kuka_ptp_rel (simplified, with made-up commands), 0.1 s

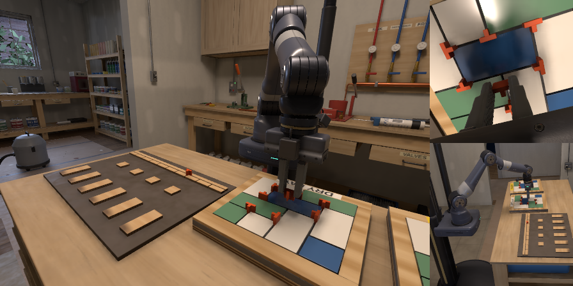R joints -30 52 60 0 68 29, 553 286 80, 0 0 -100, -1 100 0, 21. Torso joints 514. Base. Camera 968 419 290, -75 -61 -27, -63 77 2

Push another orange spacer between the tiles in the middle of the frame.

PTP_REL {A1 0.00, A2 0.62, A3 0.35, A4 0.00, A5 -0.98, A6 0.00}
GRIP(0.0)
